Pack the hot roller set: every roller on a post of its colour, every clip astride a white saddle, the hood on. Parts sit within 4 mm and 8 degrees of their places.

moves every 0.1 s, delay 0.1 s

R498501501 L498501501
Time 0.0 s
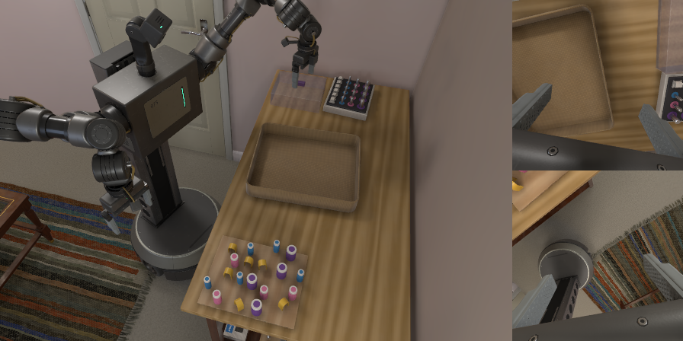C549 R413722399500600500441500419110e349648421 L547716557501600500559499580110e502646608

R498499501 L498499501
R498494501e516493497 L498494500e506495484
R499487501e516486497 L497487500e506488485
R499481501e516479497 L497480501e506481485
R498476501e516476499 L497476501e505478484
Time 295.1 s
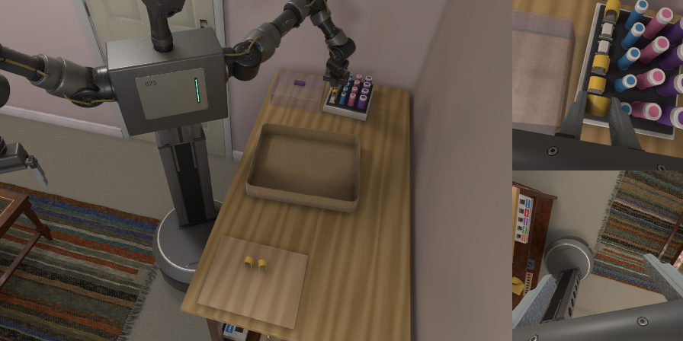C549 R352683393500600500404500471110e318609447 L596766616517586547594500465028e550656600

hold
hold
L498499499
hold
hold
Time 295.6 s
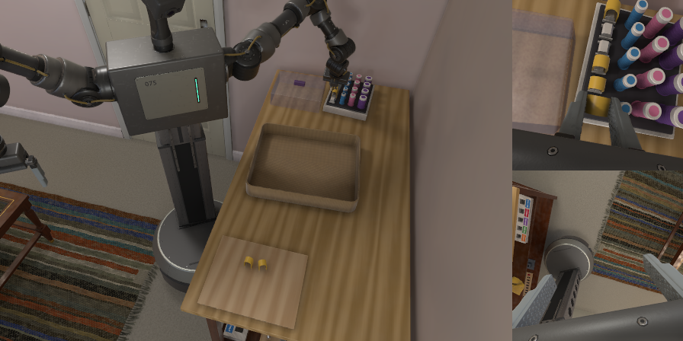C549 R352683393500600500404500471110e318609447 L595765615517586547594500465028e550656600

hold
L499506500
L499512499
L500521499
L500525500
L499524500e505519500
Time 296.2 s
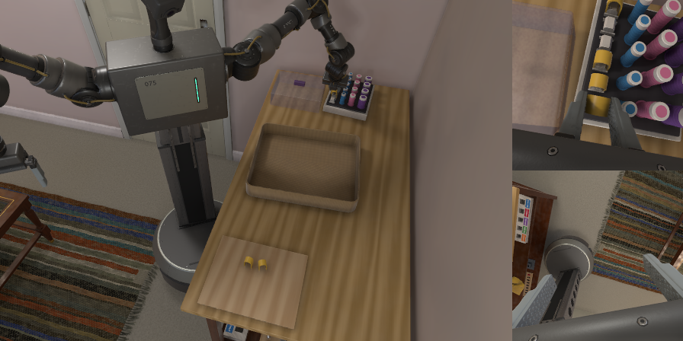C549 R352683393500600500404500471110e318609447 L595771615517586547594500465028e552659599

L499519500
L498515500
L499512500
L499509500
L499508499
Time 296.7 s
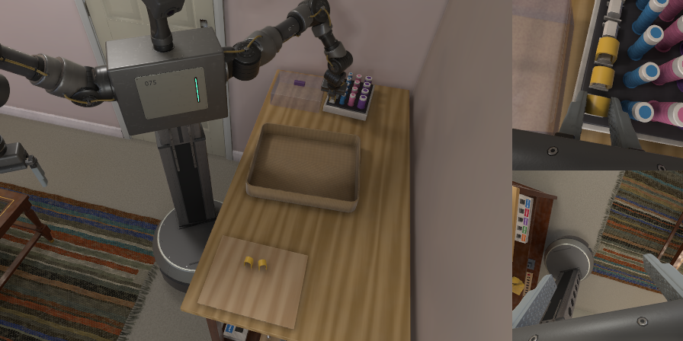C549 R352683393500600500404500471110e318609447 L595780616517586547594500465028e555666598

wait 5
L499500500500500500510
L499500500500500500509
hold
hold
hold
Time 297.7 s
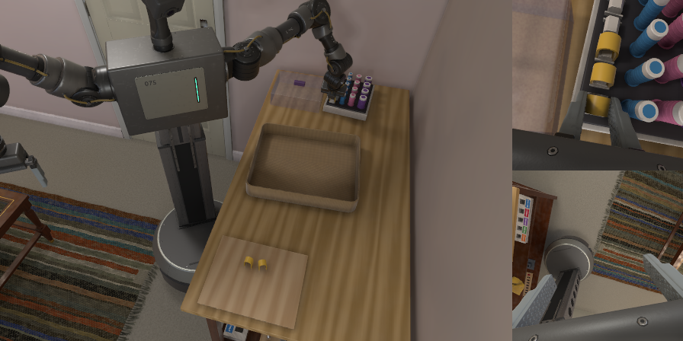C549 R352683393500600500404500471110e318609447 L595782615517586547594500465028e555668598

hold
hold
hold
L499495500
L499489500
L499480501
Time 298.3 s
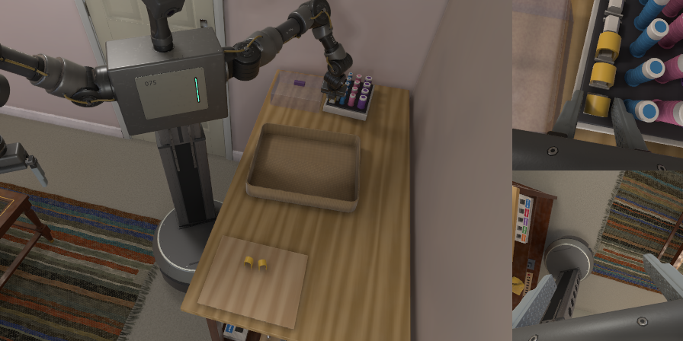C549 R352683393500600500404500471110e318609447 L595782615517587547594500465037e555668598

L499471500
L499469497499501499500
L500475491500504499500
L503484478500508500500
L506491462500513500500e506495493
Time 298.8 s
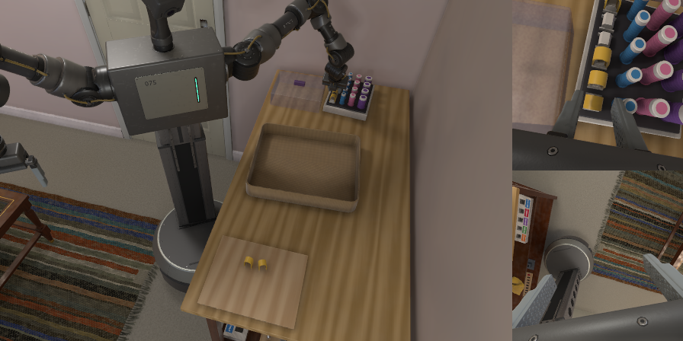C549 R352683393500600500404500471110e318609447 L595770614519587546593499463037e552658599

L508496450500517500500e510498490
L509499443500519500500e514502487
L508499441500520500500e517504484
L507500440500520500500e518506483
L506499440500520500500e519507481
